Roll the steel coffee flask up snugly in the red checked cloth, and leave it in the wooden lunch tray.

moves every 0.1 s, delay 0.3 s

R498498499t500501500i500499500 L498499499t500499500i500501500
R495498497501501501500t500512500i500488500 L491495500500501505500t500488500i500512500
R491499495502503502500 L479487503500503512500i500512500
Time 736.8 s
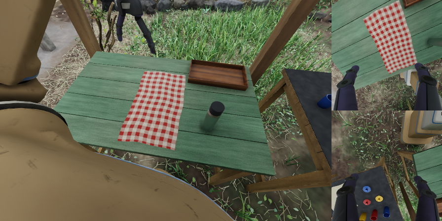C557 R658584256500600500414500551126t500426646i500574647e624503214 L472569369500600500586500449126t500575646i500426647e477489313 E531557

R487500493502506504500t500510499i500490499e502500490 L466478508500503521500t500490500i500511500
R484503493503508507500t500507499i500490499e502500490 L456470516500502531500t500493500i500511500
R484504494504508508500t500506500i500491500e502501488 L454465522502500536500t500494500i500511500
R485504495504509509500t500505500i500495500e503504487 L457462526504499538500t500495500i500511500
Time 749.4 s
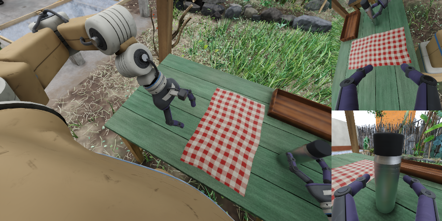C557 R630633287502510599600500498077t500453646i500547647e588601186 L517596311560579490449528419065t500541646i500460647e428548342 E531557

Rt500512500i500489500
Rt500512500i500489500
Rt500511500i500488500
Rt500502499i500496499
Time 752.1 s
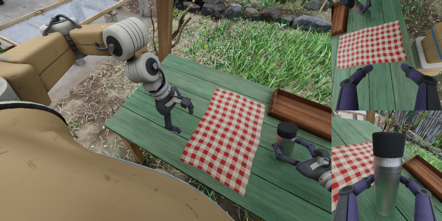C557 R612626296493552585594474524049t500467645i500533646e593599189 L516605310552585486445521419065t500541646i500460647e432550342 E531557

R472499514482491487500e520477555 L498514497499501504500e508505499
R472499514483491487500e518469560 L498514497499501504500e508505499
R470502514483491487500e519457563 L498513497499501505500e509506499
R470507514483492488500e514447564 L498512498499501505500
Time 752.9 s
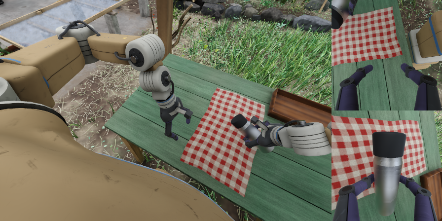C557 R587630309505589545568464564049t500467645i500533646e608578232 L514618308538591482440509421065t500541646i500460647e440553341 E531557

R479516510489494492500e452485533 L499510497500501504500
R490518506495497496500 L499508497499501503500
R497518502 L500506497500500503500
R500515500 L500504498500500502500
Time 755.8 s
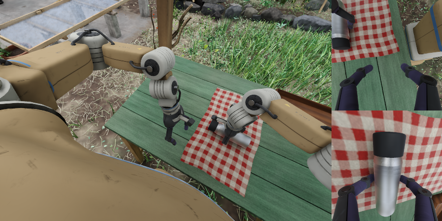C557 R572648317522596517550474583054t500465645i500536647e582563262 L514628307527594479437500422065t500541646i500460647e446557339 E531557

Rt500498500
hold
hold
hold
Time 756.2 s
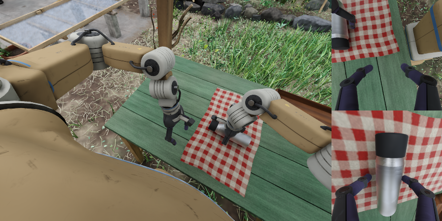C557 R572648317522596517550474583070t500456646i500543646e582563262 L514628307527594479437500422065t500541646i500460647e446557339 E531557

hold
R501498497
R502498497
hold
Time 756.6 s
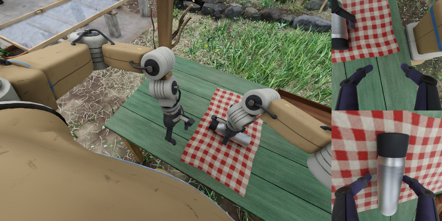C557 R572648317522596517550474583070t500456646i500543646e582563262 L514628307527594479437500422065t500541646i500460647e446557339 E531557

hold
R500498498
R499492497 L501500498
R499484496i500501500 L503502497501501501500e508496500
R498475494 L505505495502501502500
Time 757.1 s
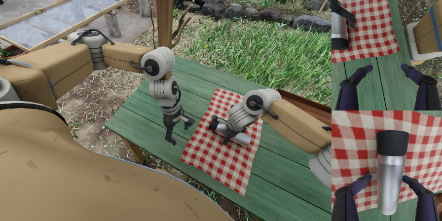C557 R573648317522596517550474583070t500456646i500543646e582563262 L514628307527594479437500422065t500541646i500460647e446557339 E531557

R498469490500499501500i500499500e511482503 L508507494503501503500
R499474479498497503500i500499500e521476500 L510510493504502504500
R502485467496496505500t500501500e530478493 L511511492504502504500e528499494
R504492456495494507500t500505500i500493500e536482486 L511512491504502505500
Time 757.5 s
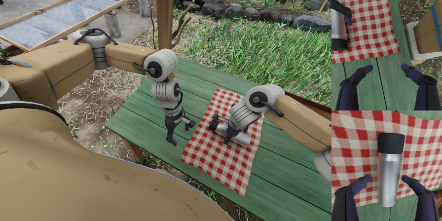C557 R572642315522596517550474583071t500456646i500544646e585561262 L515630306525595480436500423065t500541646i500460647e449557339 E531556

R505497450494492508500t500501500i500499500e539483480 L511513492505502505500
R505500448494492509500t500505500i500493500e536483478 L511513491505502504500
R505503451494493509500t500500501i500501500e531483478 L511512491505501504500
R504510458494494508500t500499500e525495478 L511512492504501504500
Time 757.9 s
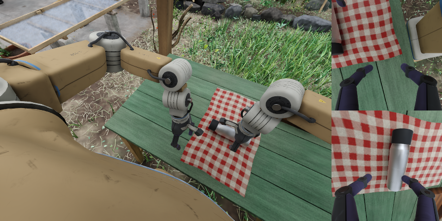C557 R572634303515598515546480587067t500458646i500542646e598551258 L519635303518597484434500425065t500541646i500460647e461557337 E531557

R505516463495494506500t500498500e520507478 L510513493504502504500
R506520467496495505500 L509512493504502504500
R505520472497496505500 L508508494504501503500e520497488
R504517477497497504500e511516480 L505506496503501502500e516494492
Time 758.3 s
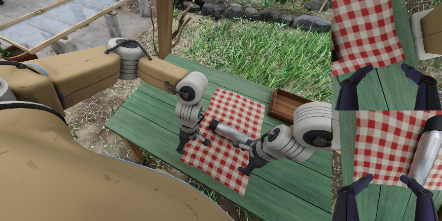C557 R574637283502600508537491592063t500460646i500539646e611546249 L524642300511599490432501426065t500541646i500460647e472559331 E531556

R503511484498498502500 L502503498e510495495
R500505492
L499499499500500500500
hold
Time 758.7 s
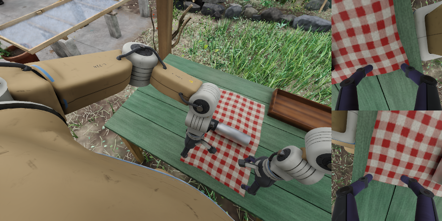C557 R576645271494600503532498595065t500459646i500540646e617552240 L528647298506600495431501428065t500541646i500460647e481559326 E531556

R499499499
hold
hold
R498498501 L498498500
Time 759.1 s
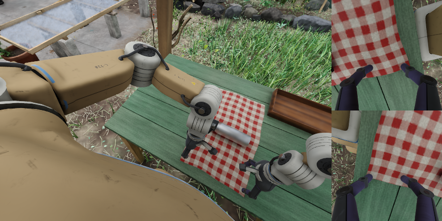C557 R576647269494600503531499595065t500459646i500540646e618554238 L528647298505600496431501428065t500541646i500460647e482558325 E531557

L497499501
hold
hold
hold
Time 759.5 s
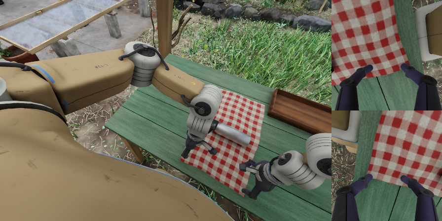C557 R576647269494600503531499595065t500459646i500540646e618554238 L528647298505600496431501428065t500541646i500460647e482558326 E531557

R499506500 L495505499
R500513500500500501500 L492512500
R500512499 L493512500
R500507499 L497507500
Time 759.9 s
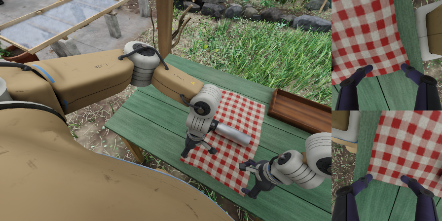C557 R576647269494600503531499595065t500459646i500540646e618554238 L528647298505600496431501428065t500541646i500460647e481558326 E531557

hold
R499502499
hold
hold
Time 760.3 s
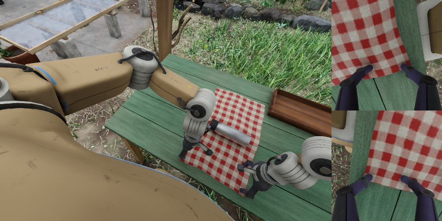C557 R577652269493600503531500595065t500458646i500540646e618557237 L526652298506600496431501428065t500541646i500460647e480561326 E531557

R500501500t500505500i500495501 L499502501t500495500i500505500
hold
R501500501t500505500 L499502502i500505500
Rt500505500i500495500 L499502502t500495500i500505500
R502501500t500505500i500495500 L499501503t500495500i500505500
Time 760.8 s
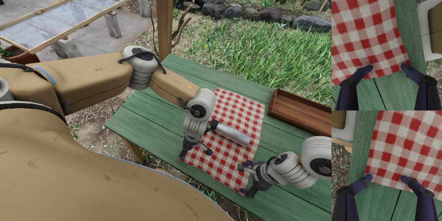C557 R577652269493600503531500595065t500458646i500540646e618557238 L526652299506600496431501428065t500541646i500460646e480561326 E531557

R502501500t500505500i500495500 L498501503t500495500
R502501500t500505500 L498501503t500495500i500505500
R502501500t500505500i500495500 L499501503t500495500
R502501500 L499501503t500495500i500505500
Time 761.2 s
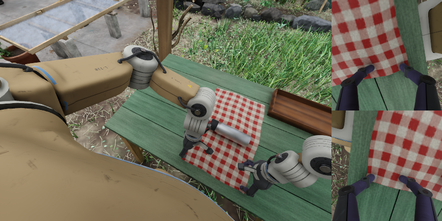C557 R577652270493600503531499595055t500464646i500536646e618556238 L526652300506600495430500428057t500537646i500464646e480561326 E531557

R502501500t500504500i500496500 L499501503t500495500
R502501500t500504500i500496500 L499501503t500495500i500504500
R502501501t500504500i500496500 L499501503t500495500i500504500
R502500501t500504500i500501500 L500501503t500495500i500504500
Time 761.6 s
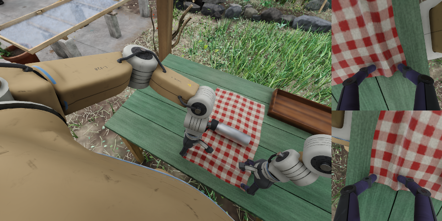C557 R578652271493600503531500595046t500469646i500532646e618556238 L527652301505600495430500428049t500533646i500468646e480561326 E531557

R502500500t500504500 Lt500495500i500504500
R502500500t500504501 L499501502t500495500i500504500
R502500501t500504501i500502501 L499501503t500495500i500504500
R502501501t500504500 L499501503t500496500i500504500
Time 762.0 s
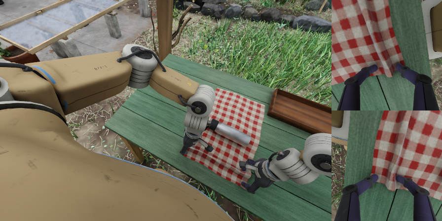C557 R579652272493600502531500595039t500473646i500529646e618556238 L527652302505600495431500428040t500528646i500472646e480561327 E531557

R502501501t500506500 L500501503t500496500i500504500
R502501501 L500501503t500496500i500504500
R502501501t500505500 L499501503t500496500i500504500
R501501501t500505500 L499501503t500496501i500504501
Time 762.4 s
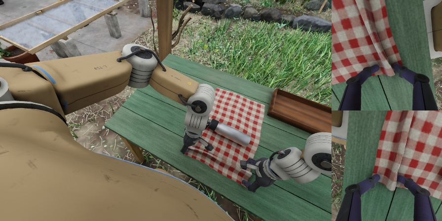C557 R580652272492600502531500595037t500477646i500531646e618556238 L527652303505600495430500428031t500523646i500476646e480560327 E531557

R501501501t500505500 L499501503t500496501i500504501
R502501501t500504500 L499501503t500496500i500504500
R502501501t500504500 L499501503t500495500i500505500
Rt500504500 Lt500495500i500505500
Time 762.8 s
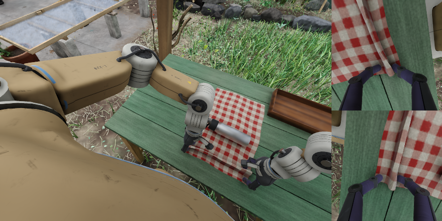C557 R581652273493600502531500595030t500484646i500530646e618556238 L527652304505600495431500428022t500519646i500480646e480560327 E531557

Rt500504500 Lt500496500i500505500
Rt500504500 Lt500496500i500505500
R500500499t500503501 L498501500t500496500i500505500
Rt500503501 Lt500496501i500505500
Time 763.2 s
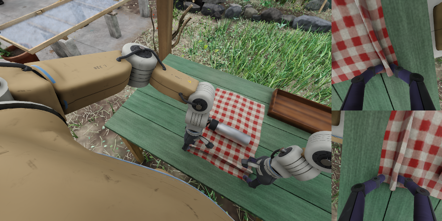C557 R581652274493600503531500595025t500489646i500530646e618556238 L528652304506600495430500428013t500514646i500484647e479560327 E531557

Rt500504500 Lt500496501i500505500
Rt500504500 Lt500496500i500506500
Rt500501500i500497500 Lt500495500i500502500
Rt500507496i500486497 Lt500498499i500503498
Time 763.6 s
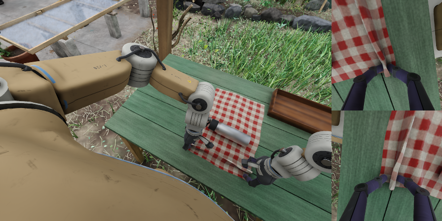C557 R581652273493600503531500595020t500494646i500530646e618556238 L528652305506600495431501428004t500509646i500488647e479560327 E531557

Rt500513492i500475492 Lt500492496i500513494
Rt500516491i500472490 Lt500486492i500524488
Rt500513493i500478492 Lt500480489i500531483
hold
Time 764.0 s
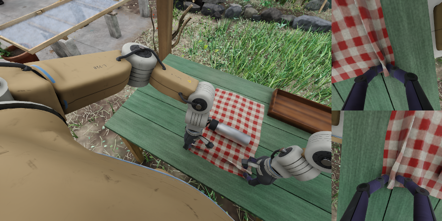C557 R581652274493600503531499595011t500499645i500527646e618556238 L528651305506600495431501428001t500506647i500488648e479560327 E531557

Rt500514493
Ri500477491
Rt500517490i500473488 Lt500478487i500534480
Rt500522484i500463480 L498500500t500472482i500543471
R499497500t500523483i500462479 L498498500t500471481i500544470
R499494500502502502500 L498495500498499498500i500544469
R500492499503504506500i500461479 L498493500496497495500t500471480
R500491498504505510500 L497491499494495492500
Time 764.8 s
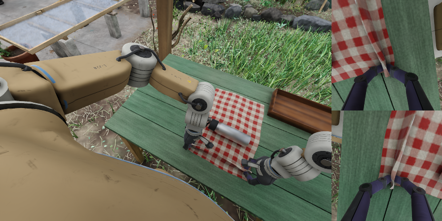C557 R581652273493600503531500595000t500504643i500520645e618556238 L528652305506600496431501428000t500505646i500489647e479560327 E531557

R500491498505506511500 L497490499492494490500
R499493499504504507500 L498493500494495493500
R499497500501502503500 L499497500498498497500
hold
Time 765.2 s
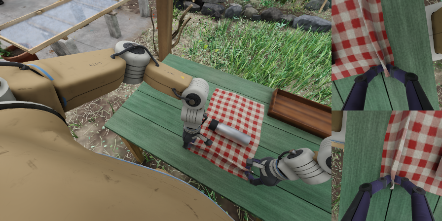C557 R581649273485599507536499593000t500504643i500520645e622555231 L527649304513599491434501425000t500505646i500490647e473560330 E531557

hold
hold
R499498499
hold
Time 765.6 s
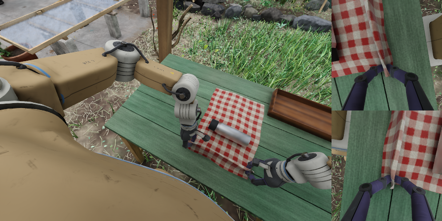C557 R581648273478597511540499592000t500504643i500520645e624555227 L527648305519597487437502422000t500505646i500490647e467561333 E531557

hold
R504494505502503504500 L503494507497497496500
R508488512504505509500 L507488515493495492500
R510484517506507512500 L509485520491493489500e475496511
R513482520507508513500e507495485 L511483523491492488500
R516481524507506510500e504493494 L514481527495494490500
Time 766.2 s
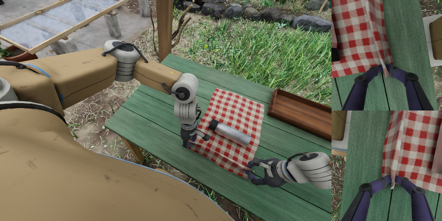C557 R581648274478597511540499592000t500504643i500520645e625555225 L528647305520597486437502422000t500505646i500490647e465561334 E531557

R518481529506503505500 L516480531499497492500
R519482532506502500500i500461478 L519482534503498494500
R520484535507501497500 L520485535505499496500
R521491536507500495500 L521491536507500496500
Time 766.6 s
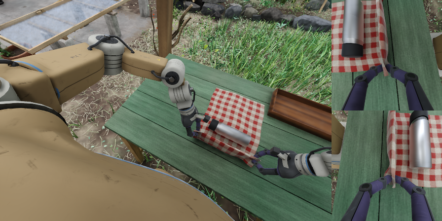C557 R588639284462589524550498586000t500504643i500520645e628552220 L534639316538590478447502415000t500505646i500490647e456559338 E531557

R520500534508500495500 L520499535508500495500
R518507530508500495500 L518507530508500495500
R515512525507501495500 L514513525507500496500
R513516522506501496500 L512517522507499496500
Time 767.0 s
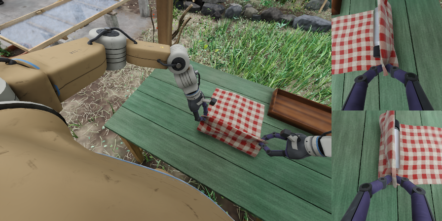C557 R597634299464588533551489585000t500504643i500520645e626550226 L543634332545588484448511415000t500505646i500490647e460555338 E531557

R511518520506500496500 L511518520506499496500
R509518516505500497500 L509518516505500497500
R508517513504501497500 L507518512505500498500
R506515510503501497500 L505516510504500498500
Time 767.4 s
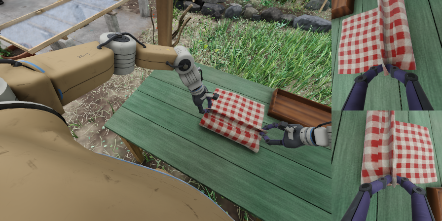C557 R604638311469586541551479584000t500504643i500520645e621554232 L550638343550586491449521417000t500505646i500490647e466557334 E531557

R504512508503500498500 L503513508503500498500
R501506504502500499500 L502506504
hold
hold
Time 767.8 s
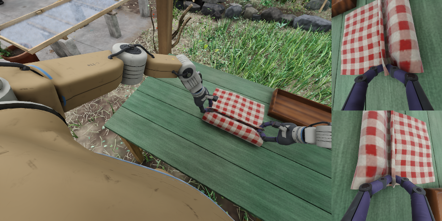C557 R609647319473584546549471582000t500504643i500520645e616559238 L555647351553585498450529419000t500505646i500490647e473562329 E531557

R499498498
hold
hold
L497498498
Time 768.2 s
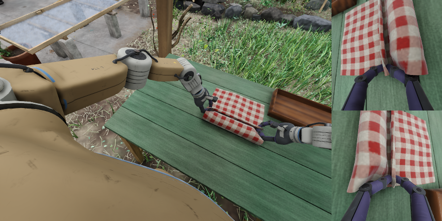C557 R610649320473584548549469581000t500504643i500520645e614561239 L556649352554584499450531419000t500505646i500490647e475563327 E531557

hold
hold
hold
L498498498
